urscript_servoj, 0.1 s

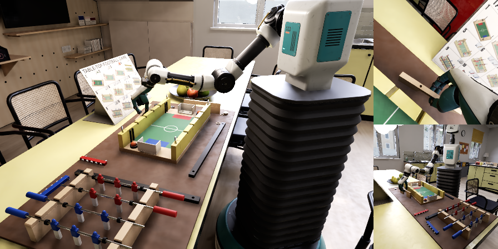R joints 39 5 66 -6 -78 23, 608 -304 814, -17 7 -98, 89 -41 -19, 10, tips 15 31 125, 24 56 126, 6 57 126, -10 40 66, -21 39 59. Torso joints 335. Base. Camera 636 799 1286, -19 -87 -45, -98 22 0
servoj([0.6851, 0.0928, 1.1493, -0.1053, -1.3669, 0.3930])
rq_move(228)
set_thumb([0.015, 0.031, 0.125])
set_index([0.024, 0.056, 0.126])
set_middle([0.006, 0.057, 0.126])
set_ring([-0.010, 0.040, 0.066])
set_little([-0.021, 0.039, 0.059])
set_torso([0.335])
set_base([0.000, 0.000, 0.0000])

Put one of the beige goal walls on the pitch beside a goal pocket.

rq_move(255)
set_thumb([0.016, 0.036, 0.124])
set_index([0.023, 0.053, 0.125])
set_middle([0.006, 0.056, 0.125])
set_base([0.000, 0.000, 0.0001])
